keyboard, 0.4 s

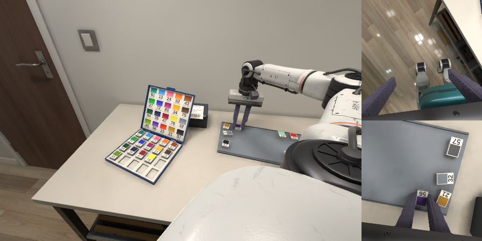R 265 448 599, 0 100 0, -97 0 24, 25. L -236 160 -45, 0 100 0, 57 0 82, 128. Base. Head -55 35. Camera 477, 0 57 82, 100 0 0

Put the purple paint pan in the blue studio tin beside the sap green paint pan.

R> a8 r23 s4 x5
